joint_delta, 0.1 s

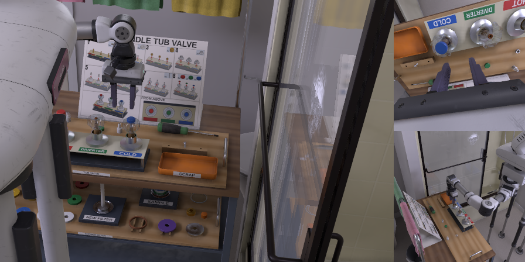R joints -19 99 82 110 78 95 97, 608 -272 1026, 0 1 -100, 15 99 1, 39. Torso joints 670. Base. Camera -644 -339 1700, 85 -10 -52, -8 -99 7

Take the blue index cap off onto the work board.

R528510491519482499451500 B500500500
